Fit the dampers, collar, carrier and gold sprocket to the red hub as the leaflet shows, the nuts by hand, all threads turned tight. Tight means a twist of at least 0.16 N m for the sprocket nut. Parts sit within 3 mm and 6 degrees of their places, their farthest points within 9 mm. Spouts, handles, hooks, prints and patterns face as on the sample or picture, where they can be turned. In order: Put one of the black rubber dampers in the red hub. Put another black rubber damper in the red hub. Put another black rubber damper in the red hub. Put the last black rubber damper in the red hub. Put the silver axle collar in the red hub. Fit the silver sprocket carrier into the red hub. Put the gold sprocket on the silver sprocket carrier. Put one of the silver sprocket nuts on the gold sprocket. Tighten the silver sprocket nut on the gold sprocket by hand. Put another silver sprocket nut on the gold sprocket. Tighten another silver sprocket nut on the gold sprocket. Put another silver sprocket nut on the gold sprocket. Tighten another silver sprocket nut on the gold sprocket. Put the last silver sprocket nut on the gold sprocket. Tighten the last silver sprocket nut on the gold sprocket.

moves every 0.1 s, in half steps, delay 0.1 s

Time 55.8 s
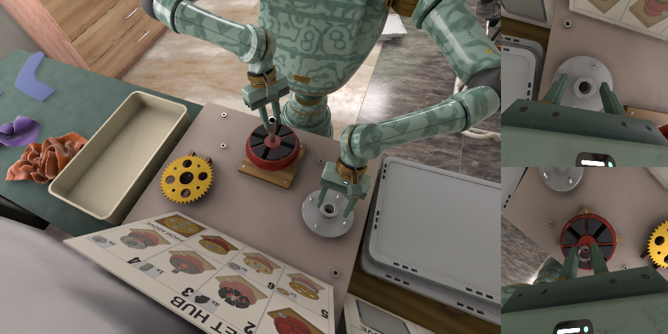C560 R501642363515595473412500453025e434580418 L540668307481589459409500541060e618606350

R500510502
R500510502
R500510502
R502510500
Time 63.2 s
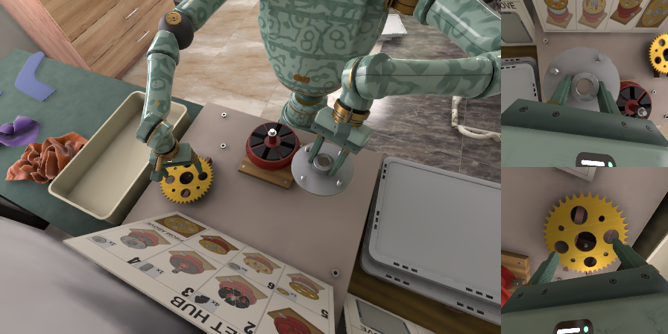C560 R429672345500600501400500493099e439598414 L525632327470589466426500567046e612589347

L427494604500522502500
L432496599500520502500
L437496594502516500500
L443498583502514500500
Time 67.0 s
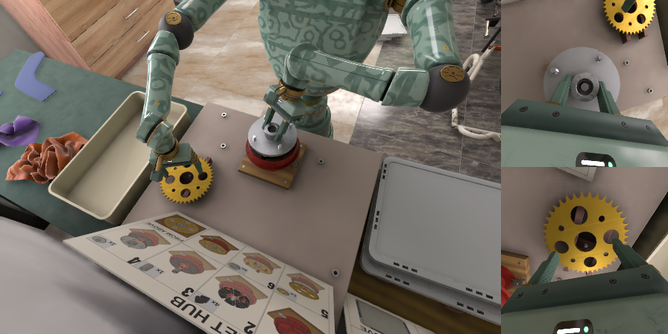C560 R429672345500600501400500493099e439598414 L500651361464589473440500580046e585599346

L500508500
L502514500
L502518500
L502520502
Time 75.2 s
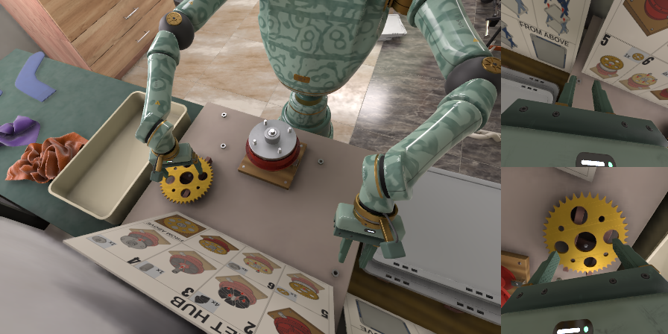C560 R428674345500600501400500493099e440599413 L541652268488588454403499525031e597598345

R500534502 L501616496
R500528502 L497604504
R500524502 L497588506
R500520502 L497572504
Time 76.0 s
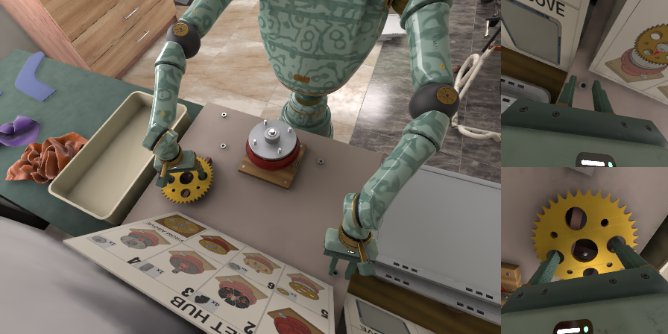C560 R428681345500600500400500494099e443604412 L540679268488588453403500525031e590614349

hold
hold
R500500502500500500460
R500500502500500500460
R500500502500500500460
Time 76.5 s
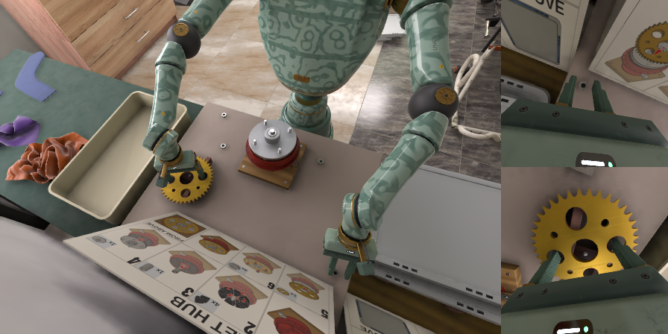C560 R428681345500600500400500494082e443604413 L540679268488588453403500525031e590614349

R500500502500500500490
R500496502500500500490
R500478500500498500490
R500452500500494500500
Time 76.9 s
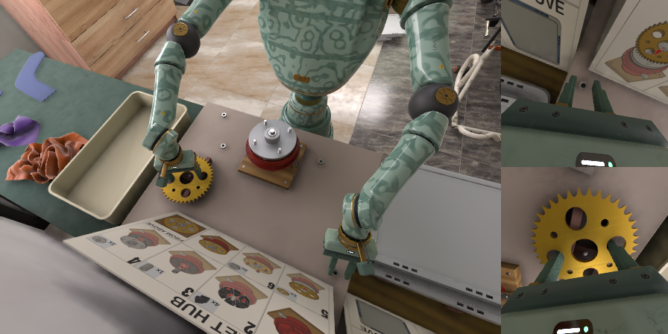C560 R428678345500600500400500492082e442603413 L540679268488588453403500525031e590614349

R502420500500484500500
R504398503500476500500
R517384505500470500500
R535384511500466500500
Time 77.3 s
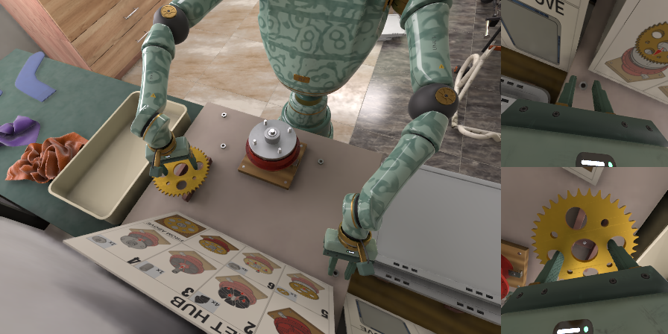C560 R430660345500600499403499477082e436590416 L540679268488588453403500525031e590614349

R562402518500462500500
R589422524502460500500
R606452529502458500500
R616474531500458498500
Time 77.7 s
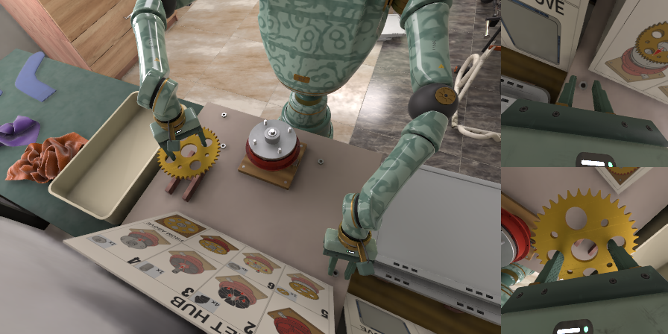C560 R447644350499600500414499449082e433577420 L540679268488588453403500525031e590614349

R620488534500458498500
R624492534502458498500
R624492532502460500500
R624490532500460500500
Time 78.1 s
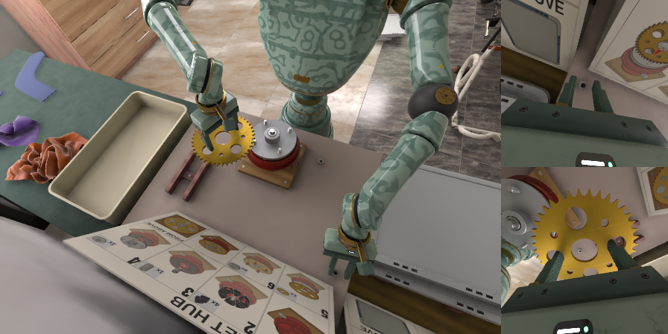C560 R476642357499600500436499423082e436574417 L540679268488588453403500525031e590614349

R618492531500464498500
R606494529500470498500
R589498526500476500500
R568504519500482500500
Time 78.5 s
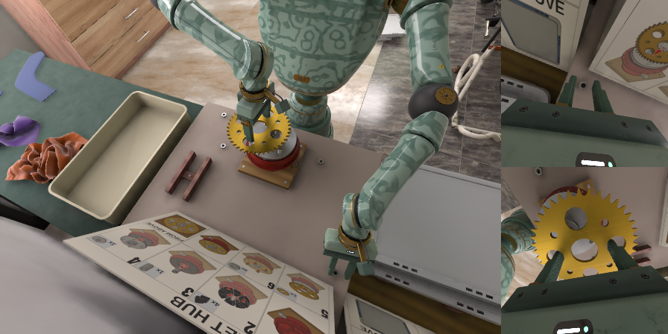C560 R497641363499600500453499412082e445572412 L540679268488588453403500525031e590614349

R540514512500488498500
R517522505500494498500
R502524502
R500522502
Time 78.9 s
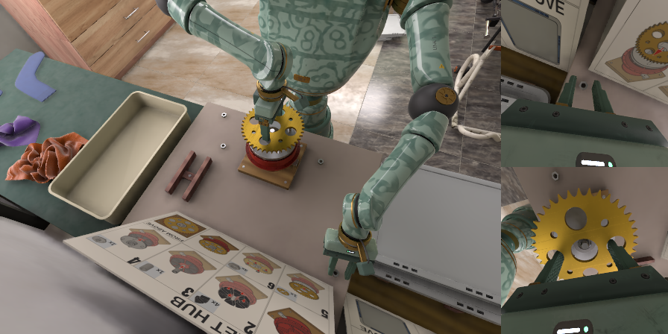C560 R500645364500600500457500410082e447575410 L540679268488588453403500525031e590614349

R500518502
R502514500
R500506500
hold
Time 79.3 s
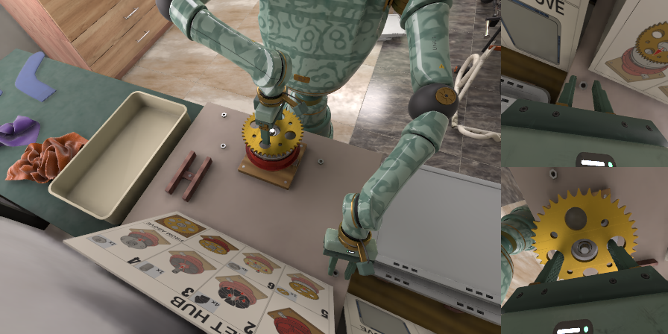C560 R500649364500600500457500410082e447577409 L540679268488588453403500525031e590614349

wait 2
R502500502
R502506502
R502508502498498500500
R500508500
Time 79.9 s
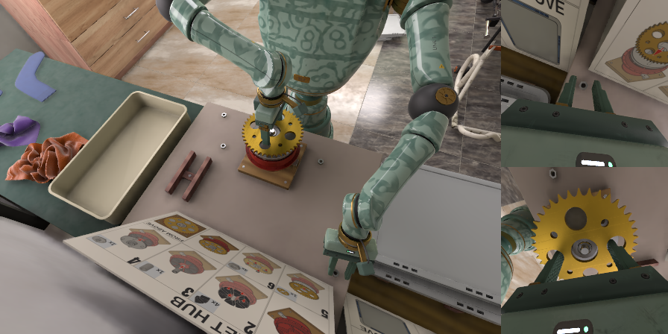C560 R500650364500600499457499409082e447577409 L540679268488588453403500525031e590614349

R500510500500500500500
R502510502
R502508502
R500508502
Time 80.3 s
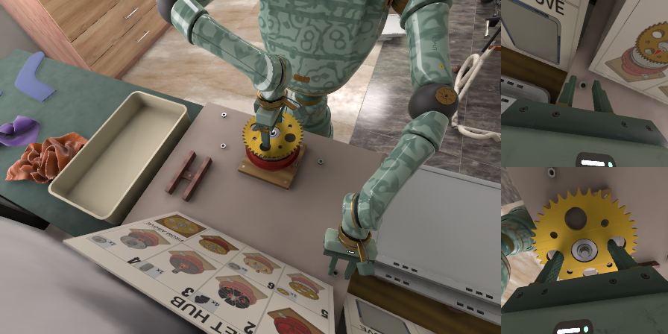C560 R500652364500600500457499410082e447579409 L540679268488588453403500525031e590614349

R500508502
R502510502
R502510500
R502508500
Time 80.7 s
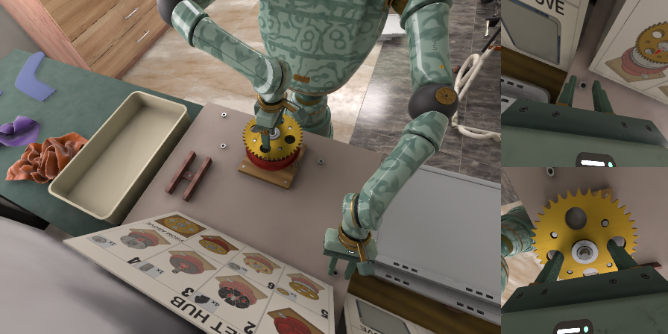C560 R500655364500600500457499410082e447580409 L540679268488588453403500525031e590614349

R502508502
R502508502
R500508500
R500508500
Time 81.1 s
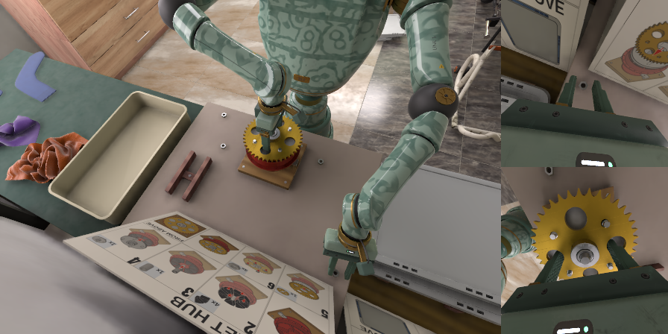C560 R500657364500600500457499410082e447582408 L540679268488588453403500525031e590614349

R502506502
hold
R500506500
hold
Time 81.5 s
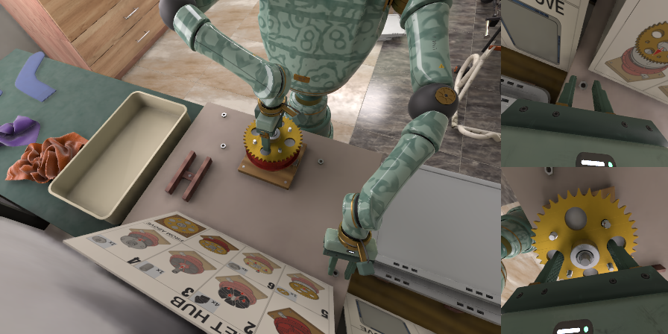C560 R500657364500600500457500410082e447582408 L540679268488588453403500525031e590614349

hold
R500498500500500500500
hold
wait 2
R500498502500500500517
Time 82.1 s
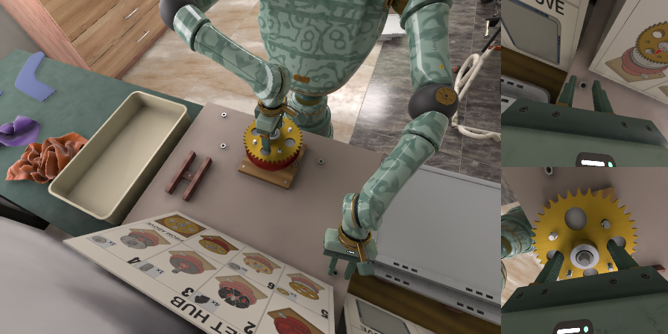C560 R500657364500600500457500410082e447582408 L540679268488588453403500525031e590614349

R500500502
hold
R500488500 L500502502500508500500
R500472502498500502500 L497510504500520500500
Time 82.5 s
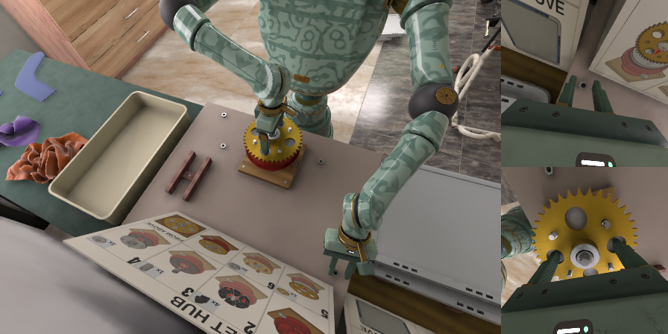C560 R500656364500600500457500410099e447582408 L540680268486588454404500529031e590614349

R485454503496512499500 L497516504500530500500
R462438505495530493500 L499518504500536500500
R429446507494548489500 L497518504500532502500
R402472509491562486500 L497520506500522502500
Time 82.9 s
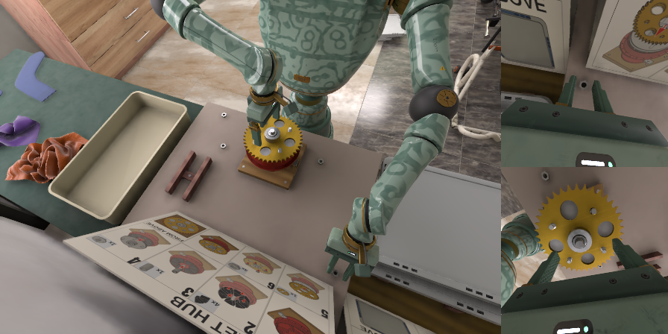C560 R489645365505600494435499424099e438576415 L540684269475588458414499550031e591616350

R388492509486570487500 L499520504500510500500
R389500507486572489500 L500518502
R391500507483574491500 L500512502500500500500
R391500507481574492500 L502508500500500500469
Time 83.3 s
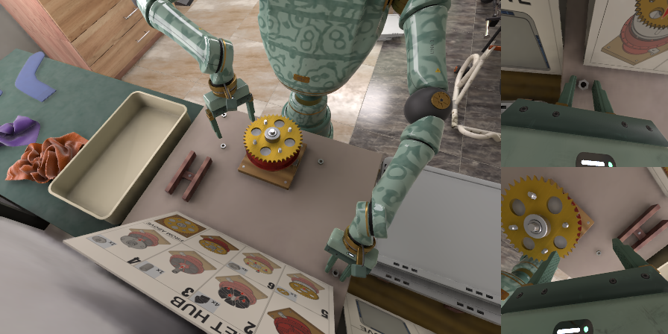C560 R468645366507598481407499463099e421580433 L540686269474587459415500553030e590618350

R389500505481574494500
R385500504480574498500 L500508502
R387500506482570500500
R391500507485564503500
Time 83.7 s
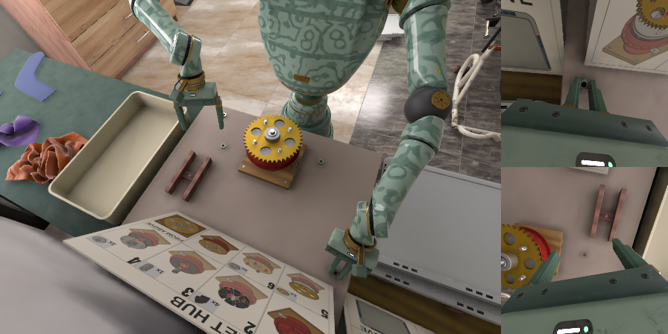C560 R444645368495594466401500516099e413584449 L540686269474587459415500553016e590618350

R403500507487554506500
R422500505491540506500
R442500503493528503500
R461500502496518501500
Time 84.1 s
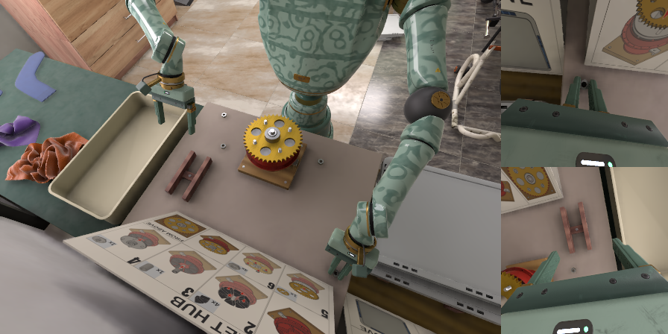C560 R426645369480591463412500547099e410586456 L540686269474587459415500553016e590618350

R479500502498510502500
R492500500500504502500
hold
R500498498
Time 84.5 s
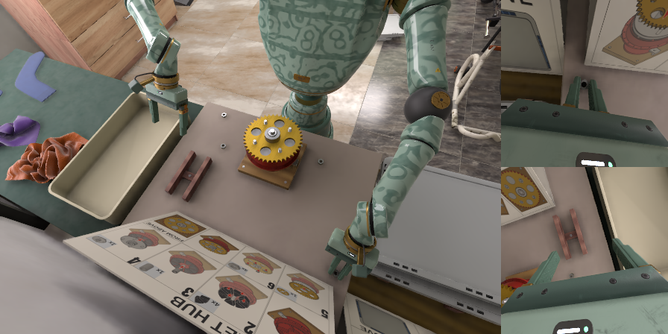C560 R423645370478590463414500551099e410586457 L540686269474587459415500553016e590618350

hold
L498494502
L498472502500502500500
L500434500500506500500
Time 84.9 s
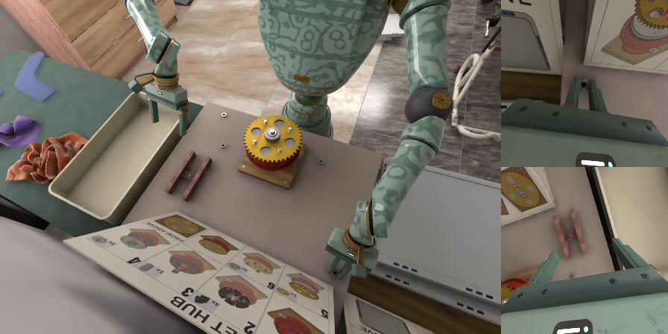C560 R423645369478590463414500551099e410586457 L539683269474587459416500554016e591617350

L502404502500510500500
L498386510500514500500
L494380519502516500500
L486388542502518500500
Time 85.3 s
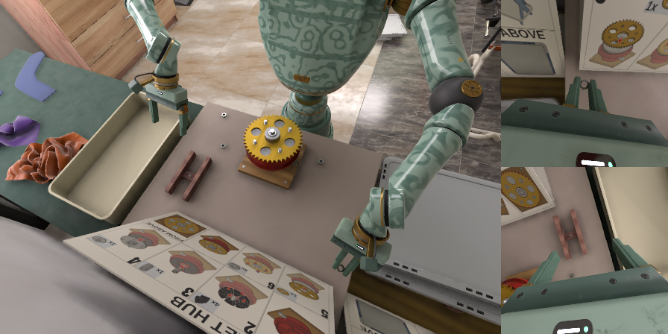C560 R423645369478590463414500551099e410586457 L538659272469587462422500562016e601606347

L474404572500518500500
L467430597500520500500
L462458613502520500500
L458476620502520500500
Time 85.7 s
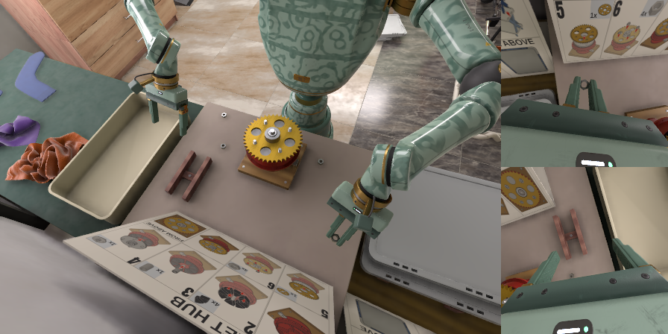C560 R423645369478590463414500551099e410586457 L532646290465587466430500572016e611599347

L458486622502520498500
L457490626502522498500
L457490626502522500500
L457488626502522500500
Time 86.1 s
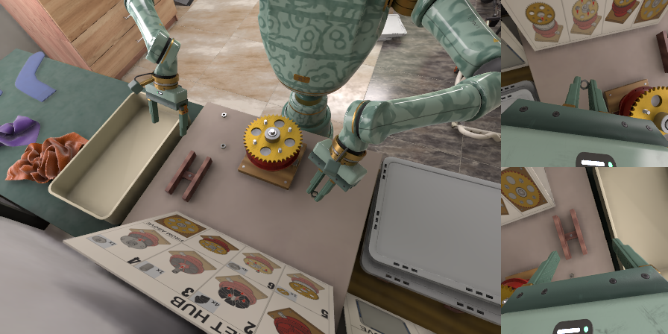C560 R423645369478590463414500551099e410586457 L521643319460587472443500582016e614598348

L457490624502522500500
L457490624500522500500
L457490624500520500500
L457488626502520500500
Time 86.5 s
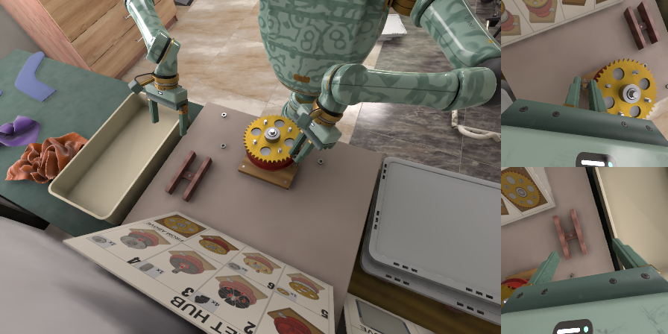C560 R423645369478590463414500551099e410586457 L513642342457587478455500589016e608598346

L457488624502520500500
L460490619502518500500
L461494617500516500500
L469508594500512500500
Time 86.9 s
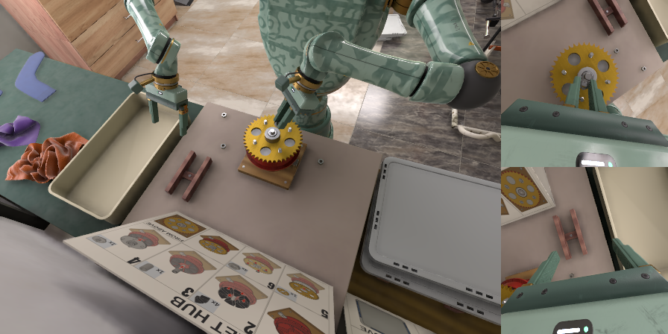C560 R423645369478590463414500551099e410586457 L504640368454587484467500595016e593597345

L479530563502510500500
L489540537502508500500
L497536514
L501522504
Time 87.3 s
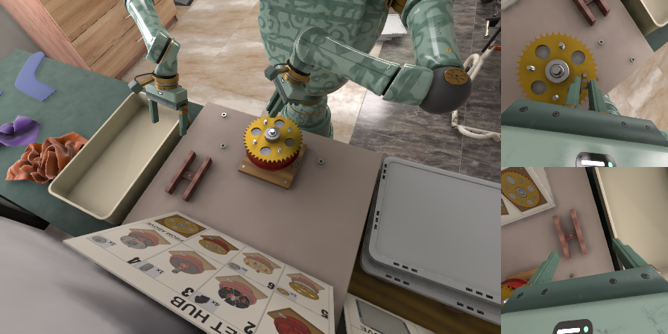C560 R423645369478590463414500551099e410586457 L501648377454588487472500596016e587601346

hold
L500500500
hold
hold
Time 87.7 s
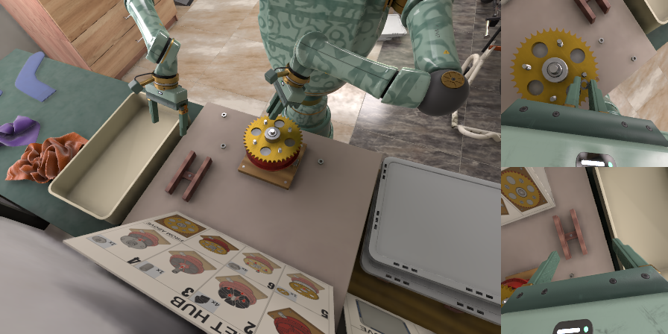C560 R423645369478590463414500551099e410586457 L501648377453588487472500596016e587602346

hold
L490504498
L481508494
L479510494
L483510495498500502500
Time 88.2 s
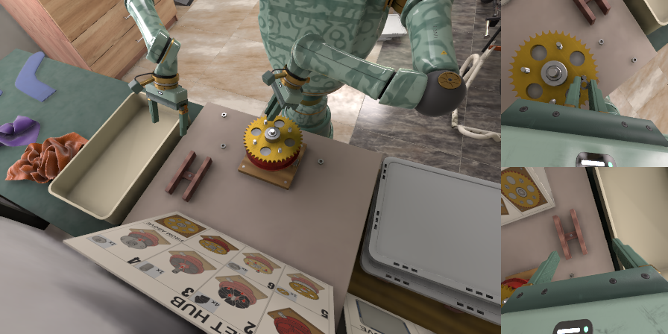C560 R423645369478590463414500551099e410586457 L497650376454588487472500596016e585603347

L490510498
L496512499
L500512500
L500512500
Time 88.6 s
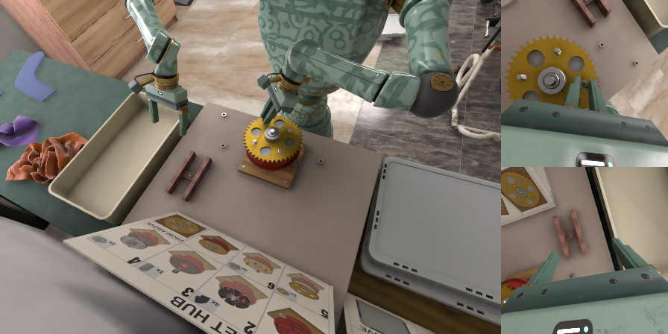C560 R423645369478590463414500551099e410586457 L496652375453587486473500596016e584605347

hold
hold
hold
R500500500 L500504500502488498510
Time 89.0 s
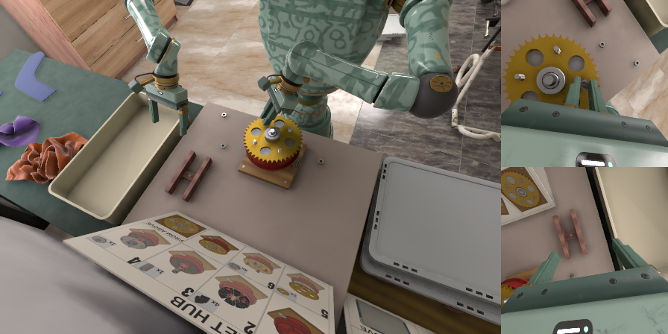C560 R423645369478590463414500551099e410586457 L496652375453587486473500596016e584605347

L500504498505472495500
L501502496510450490500e460484504
L503498496515430487500e442452505
L507500497515418485500e431434509
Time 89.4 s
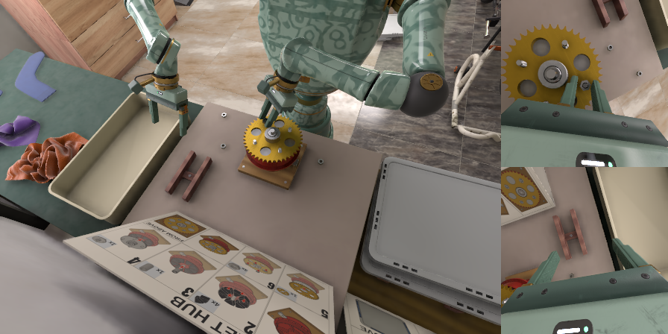C560 R423645369478590463414500551099e410586457 L496653374468592477435496576026e576601348

L509502498516410483500e434452514
L507500497517406485500e441480519
L506498499519406487500
L504498501524406494500
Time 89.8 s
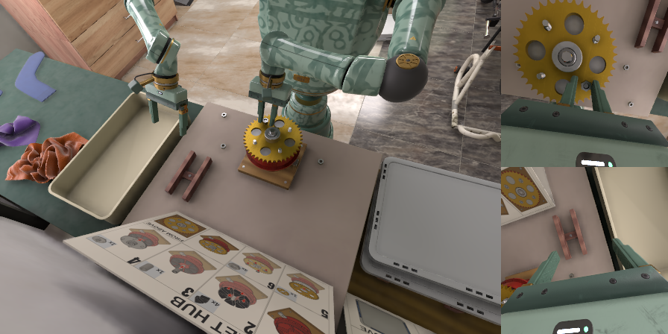C560 R423645369478590463414500551099e410586457 L497653374492597476403498524026e563595352

L501500504524408503500
L499502506523410507500e502526502
L499500506521416506500
L497500504517426505500
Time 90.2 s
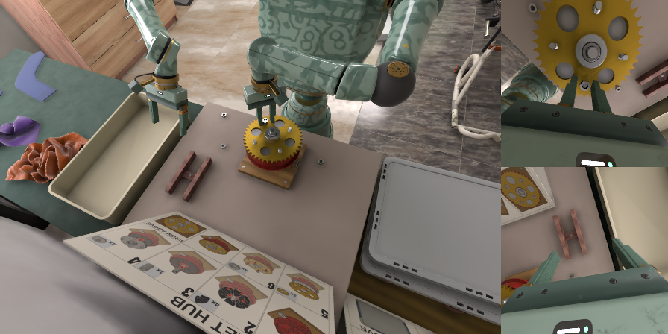C560 R423645369478590463414500551099e410586457 L497653375501600493413497451026e563601352

L497500504515440505500
L500500502509460504500
L500500502506478501474
L500500502504514501500
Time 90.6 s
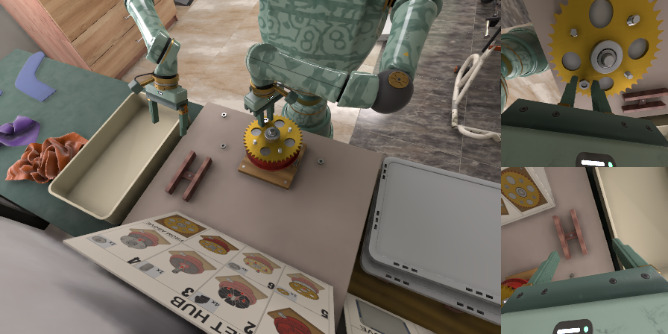C560 R423645369478590463414500551099e410586457 L497653375500600500428500430017e564606353

L500500502502554500500
L500500500500586500500
L500500500500606500500
L500500500500614500500
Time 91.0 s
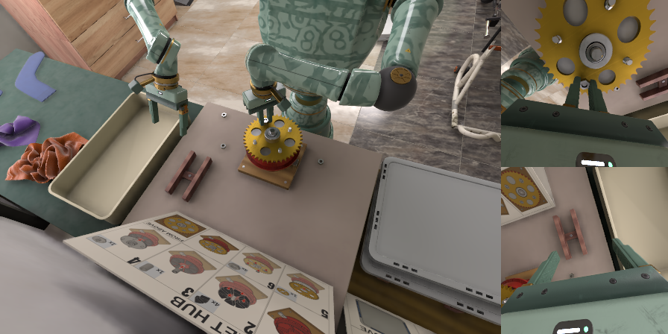C560 R423645369478590463414500551099e410586457 L497653375500600501402500481016e564601352

L502500500500612500500
L502500500500614500500
L502502500498614500500e498476500
L502502500498616500500
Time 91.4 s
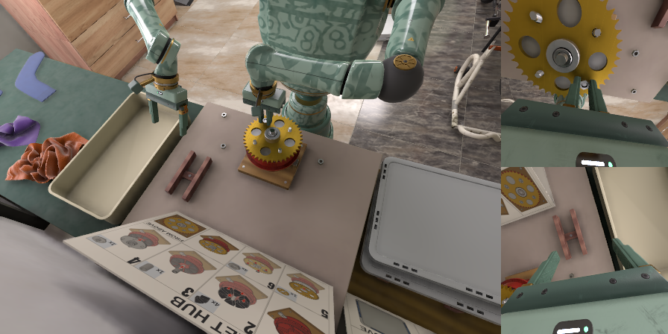C560 R423645369478590463414500551099e410586457 L497653375500600500428500570016e564594351

L502502500500614500500
L502502500500614500500
L502502500500614500500
L504502501500614500500
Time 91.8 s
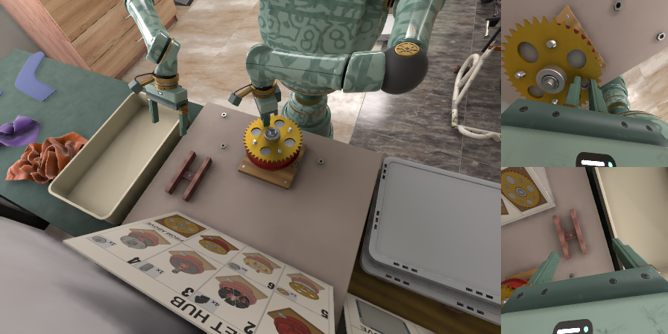C560 R423645370478590463414500551099e410586457 L497653376500600501495499600016e563588352

L504502499498616500500
L504502499498616500500e498482502
L502502498500614500500
L502502498500614500500
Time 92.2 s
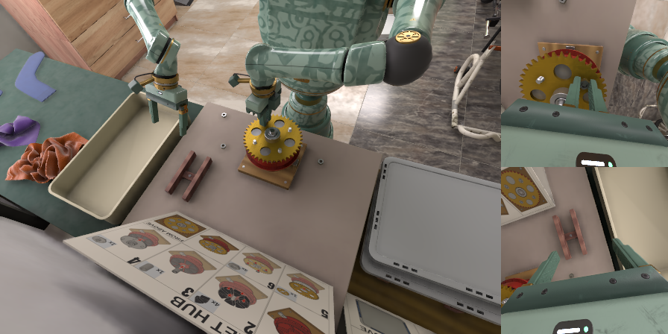C560 R423645370478590463414500551099e410586457 L497653376500600500579500561016e562583352

L502504498498614500500
L502504498498616500500
L502504498500614500500
L502504498498614500500
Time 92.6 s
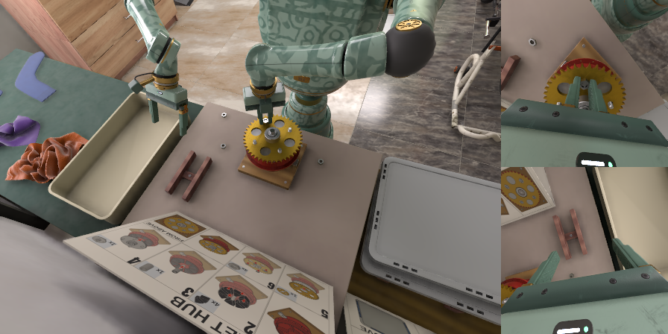C560 R423645370478590463414500551099e410586457 L497653376500600500600500491016e562579353

L502504498498612500500
L502504498498594500500
L502504498498570500510
L502504498500516500509
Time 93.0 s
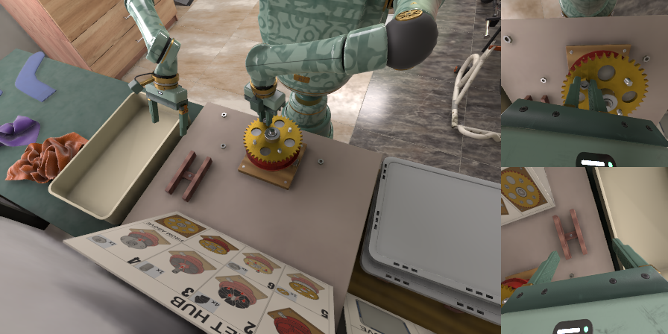C560 R423645369478590463414500551099e410586457 L497654376500600500569500428026e561576354

L500502498500460500500e503512496
L500498500498420500500
L500498502498398500500
L500498502500390500500
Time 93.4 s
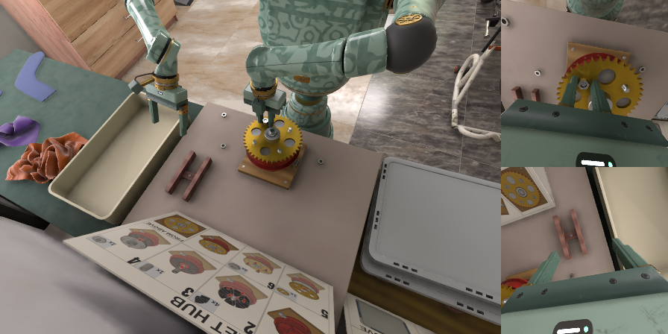C560 R423645369478590463414500551099e410586457 L497654375500600500596499472025e561578353

L500500500500390500500
L502500500500390502500
L502498500500390502500e505524495
L500498502500388500500
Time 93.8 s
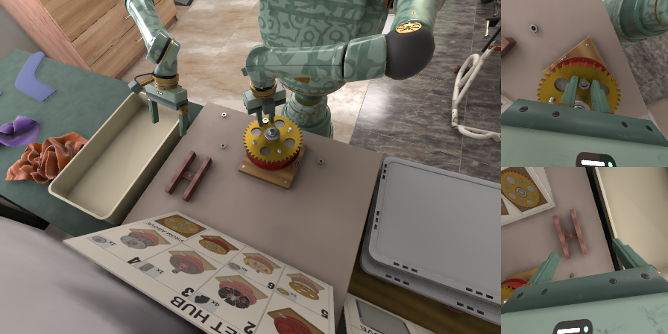C560 R423645369478590463414500551099e410586457 L497654375500600500580500560025e562582352

L500500500500388500500
L500500502500390500500
L502500502500390500500
L502498500500390500500
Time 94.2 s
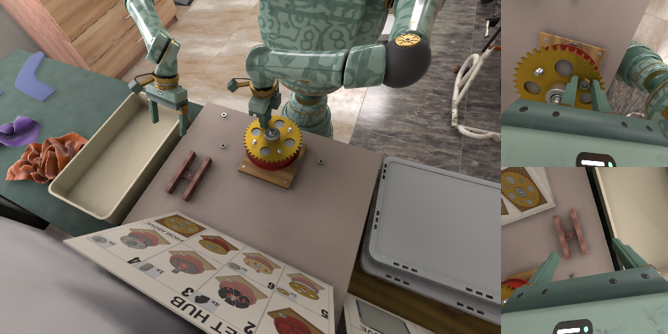C560 R423645369478590463414500551099e410586457 L497654375501600501510499599025e563586352

L502498500500390500500
L500500502500390500500e507530497
L500500502500390500500
L500500500498388500500
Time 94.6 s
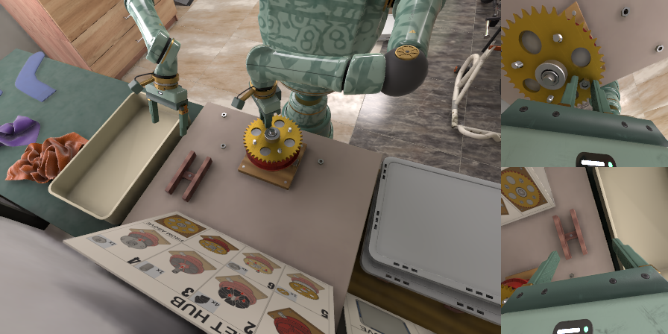C560 R423645369478590463414500551099e410586457 L497654376500600501442499581025e564592351

L500498500498390500500
L500498502500392500500
L500500500500390500500
L500500500500388500500e501538504
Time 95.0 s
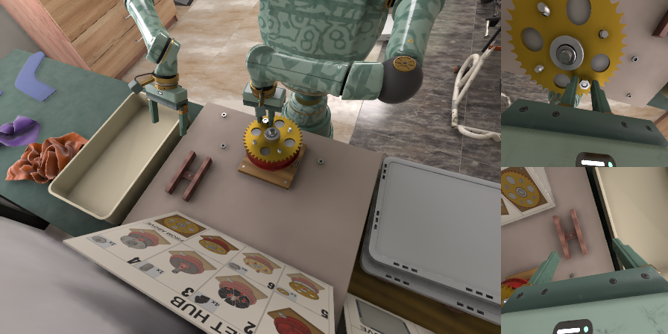C560 R423645369478590463414500551099e410586457 L497654375500600501401500512025e564598352

L500498500500388500500
L500500502500392500500
L500500502500390500500
L500498500500390500500
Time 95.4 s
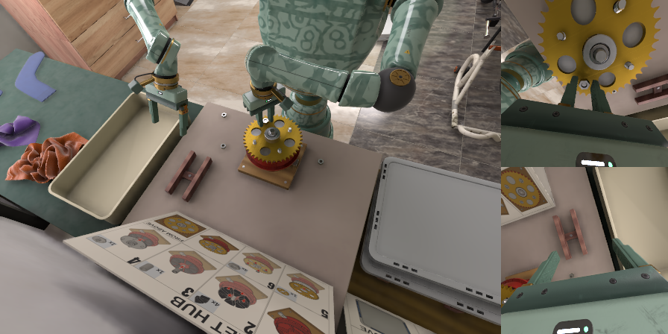C560 R423645369478590463414500551099e410586457 L497654375500600500431500428025e564605353

L502500500500392500500e499516504
L502500502500408500500
L500498500500430500500
L500498500500460500500
